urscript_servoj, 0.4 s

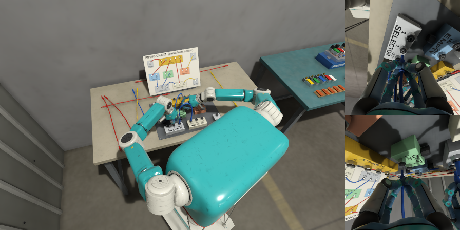R joints 28 56 -45 109 49 -39 -30, 505 -222 95, 58 47 -66, -6 84 55, 1, tips 0 -2 120, 6 0 123, 0 12 121, -12 0 121. L joints 68 9 -65 72 71 -74 -61, 441 -94 103, -1 -33 -95, 66 71 -25, 5, tips 0 7 122, 8 0 122, 0 -11 123, -10 0 123. Torso joints 552. Base. Camera -121 362 1075, 48 -38 -79, -61 -79 1
servoj([0.4859, 0.9780, -0.7778, 1.8977, 0.8496, -0.6793, -0.5228]) # right
rq_move(254) # right
set_thumb([0.000, -0.002, 0.120]) # right
set_index([0.006, 0.000, 0.123]) # right
set_middle([0.000, 0.012, 0.121]) # right
set_ring([-0.012, 0.000, 0.121]) # right
servoj([1.1822, 0.1546, -1.1324, 1.2625, 1.2356, -1.2848, -1.0578]) # left
rq_move(245) # left
set_thumb([0.000, 0.007, 0.122]) # left
set_index([0.008, 0.000, 0.122]) # left
set_middle([0.000, -0.011, 0.123]) # left
set_ring([-0.010, 0.000, 0.123]) # left
set_torso([0.552])
set_base([0.000, 0.000, 0.0000])

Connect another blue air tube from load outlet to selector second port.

servoj([0.5117, 0.9710, -0.7941, 1.8906, 0.8602, -0.7307, -0.5182]) # right
rq_move(255) # right
set_thumb([0.000, 0.012, 0.109]) # right
set_index([-0.023, 0.000, 0.099]) # right
set_middle([0.000, -0.012, 0.104]) # right
set_ring([0.011, 0.000, 0.104]) # right
servoj([1.1454, 0.1851, -1.1312, 1.3054, 1.2180, -1.2432, -1.0683]) # left
rq_move(255) # left
set_thumb([0.000, -0.010, 0.109]) # left
set_index([-0.018, 0.000, 0.102]) # left
set_middle([0.000, 0.019, 0.101]) # left
set_ring([0.018, -0.003, 0.102]) # left
set_base([0.000, 0.000, -0.0002])
